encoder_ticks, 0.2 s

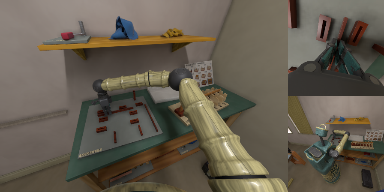R joints 103 -2 76 84 -76 -77 -27, 670 295 946, 0 0 -100, 94 34 0, 7. Torso joints 619. Base. Head 1 36. Camera 139 2 1483, 81 2 -58, 2 -100 0
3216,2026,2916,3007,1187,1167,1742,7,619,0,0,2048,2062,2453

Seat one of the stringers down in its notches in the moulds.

3235,2049,2931,3020,1201,1149,1733,0,618,0,0,2048,2061,2453
